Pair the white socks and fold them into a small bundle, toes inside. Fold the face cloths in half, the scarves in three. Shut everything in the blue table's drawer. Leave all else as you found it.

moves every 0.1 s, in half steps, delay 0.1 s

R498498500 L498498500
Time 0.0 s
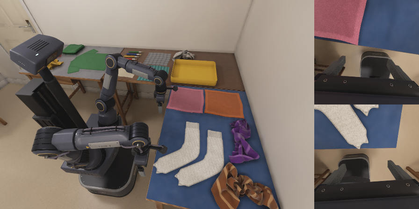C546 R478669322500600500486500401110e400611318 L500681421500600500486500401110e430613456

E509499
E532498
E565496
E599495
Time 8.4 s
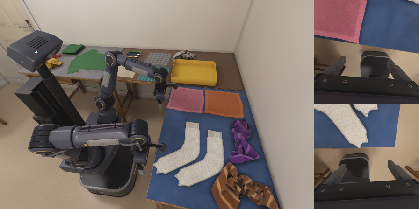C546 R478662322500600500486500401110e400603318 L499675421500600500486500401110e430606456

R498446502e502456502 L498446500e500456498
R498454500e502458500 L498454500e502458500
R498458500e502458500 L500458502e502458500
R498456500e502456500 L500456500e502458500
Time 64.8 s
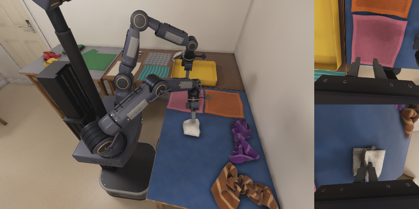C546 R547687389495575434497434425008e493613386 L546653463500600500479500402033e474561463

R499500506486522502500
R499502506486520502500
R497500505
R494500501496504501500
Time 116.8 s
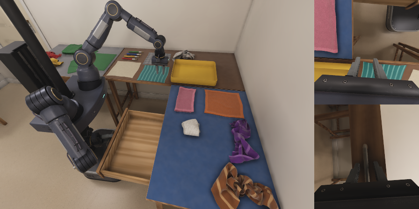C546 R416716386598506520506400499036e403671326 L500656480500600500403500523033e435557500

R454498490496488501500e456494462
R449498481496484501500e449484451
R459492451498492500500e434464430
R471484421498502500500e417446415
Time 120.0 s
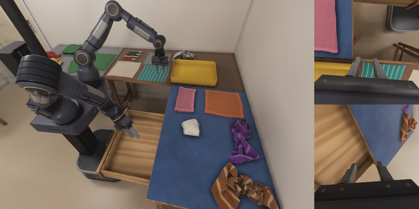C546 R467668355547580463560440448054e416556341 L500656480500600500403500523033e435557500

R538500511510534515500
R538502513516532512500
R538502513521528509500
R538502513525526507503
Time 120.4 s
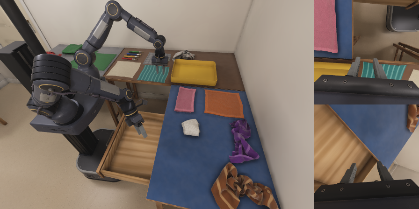C546 R476668358530587462551451429054e420559342 L500656480500600500403500523033e435557500

R538502515527524504500
R538502515529524504500
R538502515529526506500
R536502515529526506500
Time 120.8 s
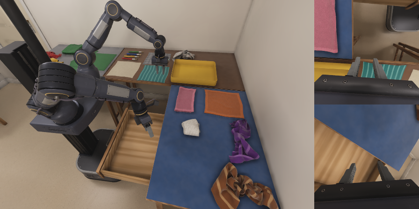C546 R484668361521595475538469413057e423565339 L500656480500600500403500523033e435557500

R536502515529526504500
R536502515527526504500
R537502517527524504500
R536502515529524504503
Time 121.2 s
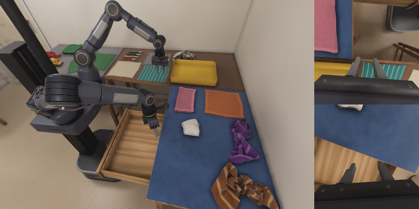C546 R492669364513599492522489403057e426572335 L500656480500600500403500523033e435557500

R534502515529524504500
R532504516529526506500
R530504516527526506500
R532504514527526504500
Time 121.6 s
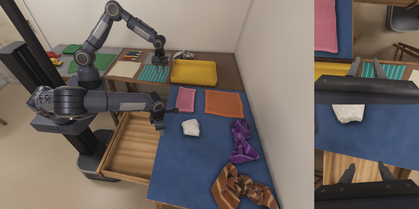C546 R500670367509599510504510401060e429580332 L500656480500600500403500523033e435557500

R530504516529524504500e514554482
R528504514527524504500e511558480
R524506513525522505500e510554484
R520504511521518503500e507544489
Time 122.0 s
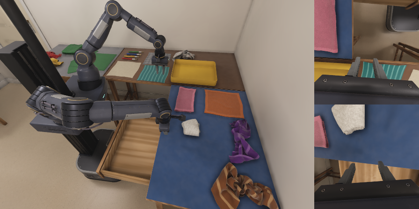C546 R506671370509596528485529405060e431591328 L500656480500600500403500523033e435557500

R513504508514514502500e505532493
R507502505510510503500
hold
R500500500
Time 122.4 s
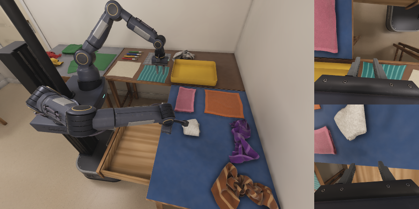C546 R509672372510593537476538411060e432595327 L500656480500600500403500523033e435557500

hold
R498498500
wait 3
R496498499
hold
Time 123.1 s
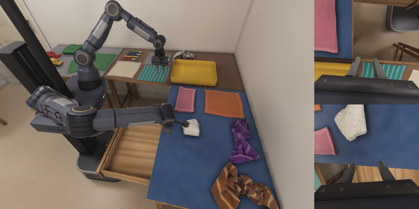C546 R510672372510593537476538411060e432595327 L500656480500600500403500523033e435557500

hold
hold
B504500500
B515500500
B530500500
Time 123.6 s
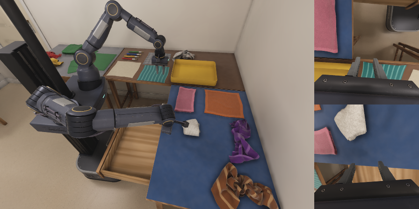C546 R510672372510592537476538411060e434595327 L500656480500600500403500523033e437557500

B543500500
B550500500
B549500500
R496496501 B540500499
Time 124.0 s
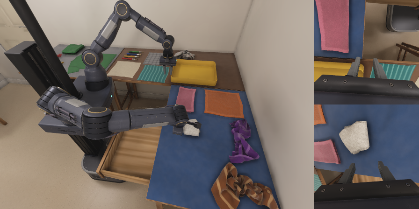C546 R529673369510593537476538411060e453596324 L519657477500600500403500523033e457558497

B528500499
B513500500
hold
hold
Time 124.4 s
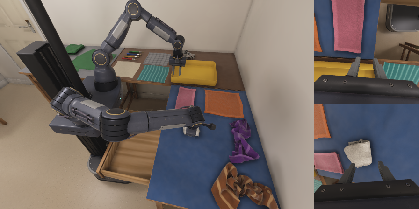C546 R538672368510593537476538411060e460595323 L529657476499600500403499523033e463557496

hold
hold
hold
hold
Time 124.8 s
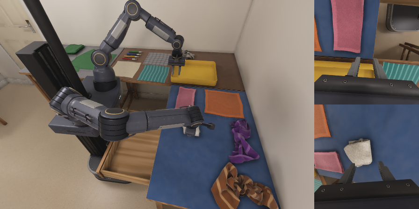C546 R538672368510593537476538411060e460595323 L528656476500600500403500523033e464557496

hold
R505504505504498499503
R514512510506498499506
R521520517510496497500e515548508
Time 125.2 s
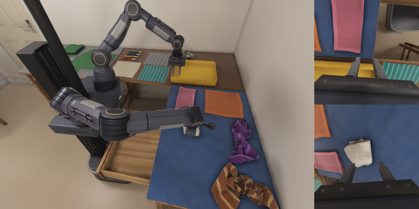C546 R539673368509592538477539411060e461598324 L528656476500600500403500523033e463557496

R525526523514494496510e518564512
R523536521518494496500e516568512
R517538520518494496500e512568511
R508538515512496496500e505560505 Le502502500
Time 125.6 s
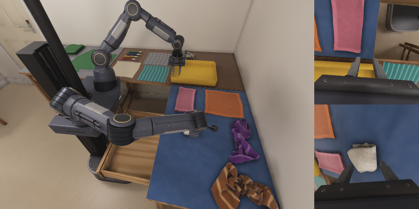C546 R544679373510587548481549415070e464611325 L528656476500600500403500523033e463557496

R501536510e507546509
R499530506502500498500
R499524504
R498516502
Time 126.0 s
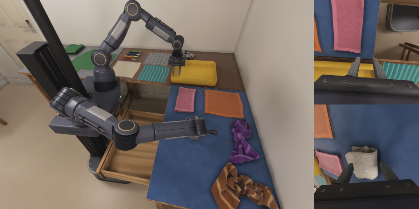C546 R545687375511585552483553417070e464618326 L528656476500600500403500523033e463557496

R498512500
hold
hold
R498498500
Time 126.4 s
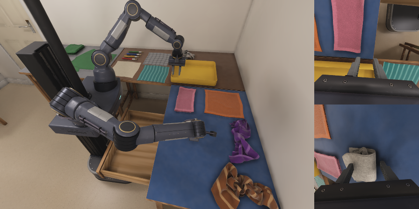C546 R545689375511585551483553417070e465619326 L528656476500600500403500523033e463557496

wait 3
R499500504500500500494
R501500510498500500486
R502502512
R500502512500500500478
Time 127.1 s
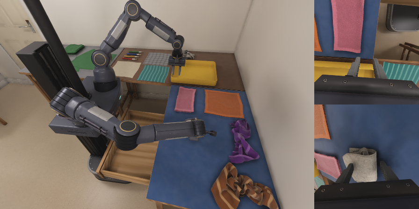C546 R545689376511586551483552416067e465619328 L528656476500600500403500523033e463557496

R499502508
R499500508500500500490
R499502508
R499504508500500500490
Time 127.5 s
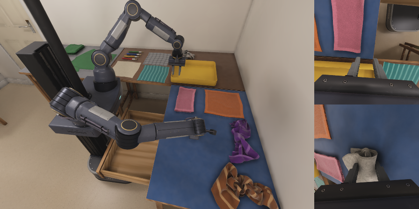C546 R545690378510586551483552416042e466619329 L528656476500600500403500523033e463557496

R501504508
R501504508500500500490
R499504506
R497506505500500500490
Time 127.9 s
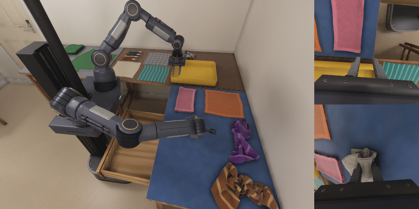C546 R546691379510586551483552416024e467620330 L528656476500600500403500523033e463557496

R497506505500500500490
R496506503500500500491
R498508500500500500491
R496508501500500500491
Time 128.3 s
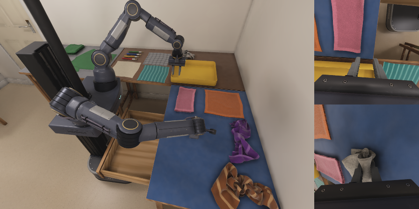C546 R546691379510585551482552416019e467620330 L528656476500600500403500523033e463558496

R496508501
R496508499500500500492
R496508499500500500492
R496508499498498500492
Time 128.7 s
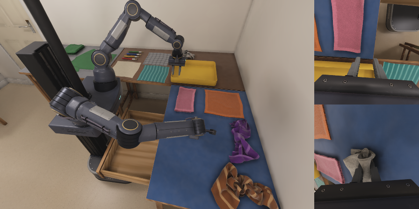C546 R546692379511585552482553417017e466621330 L528656476500600500403500523033e463558496

hold
hold
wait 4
R496506499
R496496499
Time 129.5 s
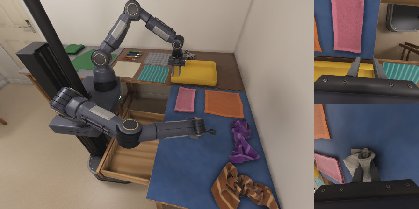C546 R546692379510585552483553417016e466621330 L528656476500600500403500523033e463558496

R494486497
R491470495
R489456493
R485440496
